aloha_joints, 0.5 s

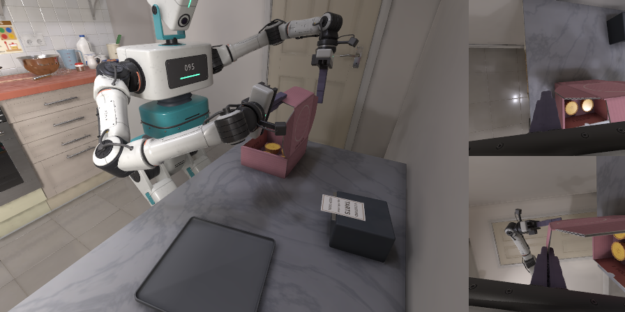R joints 58 33 -45 82 -42 62 37, 521 0 1048, -5 100 0, -25 -1 -97, 1. L joints 119 43 -110 74 -60 84 -142, 559 252 986, 11 -25 -96, 16 -95 27, 0. Torso joints 261. Base. Camera 811 -626 1242, -52 70 -50, 81 59 -1
[2.082, 0.757, -1.927, 1.294, -1.047, 1.464, -2.478, 0.00, 1.019, 0.575, -0.783, 1.431, -0.737, 1.086, 0.645, 0.01, 0.261, 0.000, 0.000, 0.000]

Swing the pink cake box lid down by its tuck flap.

[2.082, 0.756, -1.928, 1.293, -1.047, 1.464, -2.478, 0.00, 0.877, 0.451, -0.622, 1.324, -0.907, 1.217, -0.411, 0.00, 0.261, 0.000, 0.000, 0.000]
